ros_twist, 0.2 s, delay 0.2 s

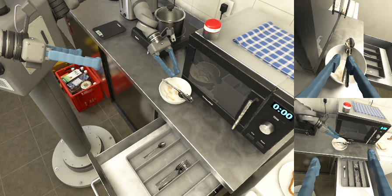R 419 -110 1283, 60 59 -54, 80 -49 36, 124. L 640 173 1026, 67 -47 -57, -52 -85 9, 15. Camera 726 -475 1660, -20 59 -79, 95 31 -1

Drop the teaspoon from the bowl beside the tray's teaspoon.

right_twist: {linear: {x: 0.000, y: 0.000, z: 0.000}, angular: {x: 0.00, y: 0.00, z: 0.00}}
right_gripper: {position: 0.124}
left_twist: {linear: {x: 0.001, y: 0.010, z: -0.008}, angular: {x: 0.06, y: -0.01, z: -0.04}}
left_gripper: {position: 0.015}
